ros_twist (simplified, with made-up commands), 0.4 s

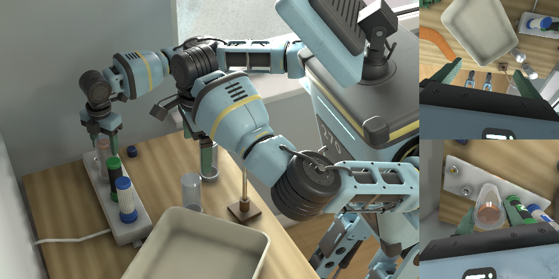R 625 -394 167, 0 0 -100, -65 76 0, 58. L 468 -1 426, 0 0 -100, 0 -100 0, 110. Base. Camera 729 874 1201, -24 -73 -63, -95 32 -1

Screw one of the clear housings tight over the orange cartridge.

right_twist: {linear: {x: 0.000, y: 0.000, z: 0.000}, angular: {x: 0.00, y: 0.00, z: -0.51}}
right_gripper: {position: 0.051}
left_twist: {linear: {x: 0.000, y: 0.000, z: 0.000}, angular: {x: 0.00, y: 0.00, z: 0.00}}
left_gripper: {position: 0.110}
cmd_vel: {linear: {x: 0.000, y: 0.000}, angular: {z: 0.000}}
